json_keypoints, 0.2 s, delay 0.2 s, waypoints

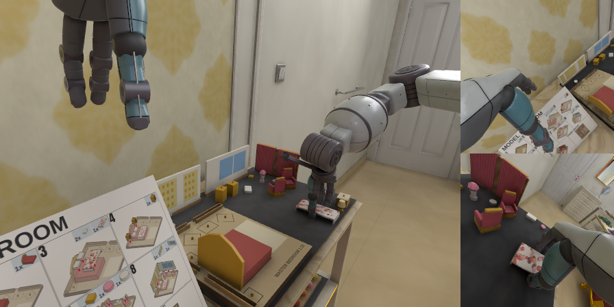R 545 -187 833, -1 0 -100, 22 -98 0, 53, tips 21 20 153, 30 93 155, 6 94 154. L 464 452 1228, 0 0 -100, -100 0 0, 119, tips 22 14 152, 30 -130 154, 6 -130 154. Base. Camera 130 564 1287, 70 -63 -34, -65 -76 5
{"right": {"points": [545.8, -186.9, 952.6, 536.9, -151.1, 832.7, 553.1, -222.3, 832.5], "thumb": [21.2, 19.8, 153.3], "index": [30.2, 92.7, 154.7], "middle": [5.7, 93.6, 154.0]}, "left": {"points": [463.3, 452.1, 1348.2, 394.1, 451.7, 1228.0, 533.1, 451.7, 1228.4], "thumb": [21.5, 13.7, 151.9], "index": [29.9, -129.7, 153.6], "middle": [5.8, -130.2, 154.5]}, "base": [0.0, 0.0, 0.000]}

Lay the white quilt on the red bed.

{"right": {"points": [543.9, -157.5, 993.0, 531.0, -133.5, 872.6, 557.3, -185.2, 873.4], "thumb": [22.3, 35.4, 151.2], "index": [30.0, 80.9, 152.6], "middle": [5.7, 88.8, 153.0]}, "left": {"points": [463.8, 451.8, 1348.1, 394.2, 451.8, 1228.2, 533.2, 451.8, 1228.1]}, "base": [-0.3, -0.1, 0.000]}
